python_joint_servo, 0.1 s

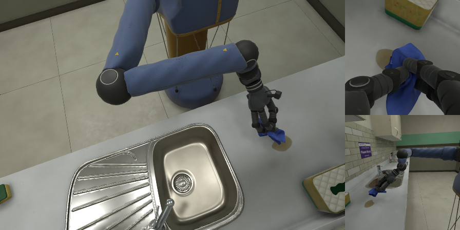R joints 92 34 -88 122 -71 -43 -131, 809 -2 920, 73 24 -65, 44 -88 18, 0, tips 0 -2 175, 15 10 180, -15 27 175. Torso joints 545. Camera 955 -427 1727, -38 7 -92, 34 94 -6
arm.servo_j([1.605, 0.594, -1.539, 2.132, -1.237, -0.758, -2.292])
arm.gripper.move(0.000)
arm.move_thumb(0.000, -0.002, 0.175)
arm.move_index(0.015, 0.010, 0.180)
arm.move_middle(-0.015, 0.027, 0.175)
torso.move(0.545)

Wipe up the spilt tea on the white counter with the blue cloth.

arm.servo_j([1.567, 0.537, -1.545, 2.039, -1.174, -0.787, -2.366])
arm.gripper.move(0.001)
arm.move_thumb(0.000, 0.025, 0.158)
arm.move_index(0.015, -0.020, 0.165)
arm.move_middle(-0.015, 0.023, 0.174)
